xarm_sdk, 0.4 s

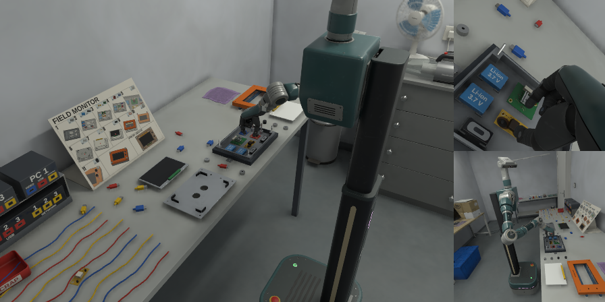R 405 -149 877, 0 1 -100, 100 10 1, 15, tips 15 26 125, 15 68 125, 6 44 74, -10 41 66, -21 39 59. Base. Camera -233 1048 1715, 44 -70 -57, -85 -52 -2
arm.set_servo_cartesian([405.0, -148.8, 877.2, 179.7, -0.5, 95.5])
arm.set_gripper_position(133)
arm.move_thumb(14.7, 26.1, 124.7)
arm.move_index(14.9, 68.5, 125.2)
arm.move_middle(5.9, 43.6, 73.8)
arm.move_ring(-9.7, 40.5, 66.1)
arm.move_little(-21.0, 39.4, 59.4)
base.move(0.0, 0.0, 0.0)

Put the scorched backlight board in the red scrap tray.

arm.set_servo_cartesian([405.7, -158.1, 852.6, 180.0, 0.0, 90.0])
arm.set_gripper_position(131)
arm.move_thumb(14.8, 26.0, 124.7)
arm.move_index(14.7, 68.3, 125.2)
arm.move_middle(5.8, 43.8, 73.9)
arm.move_ring(-9.7, 40.5, 66.2)
arm.move_little(-21.6, 39.4, 59.5)
base.move(0.0, -0.1, 0.0)
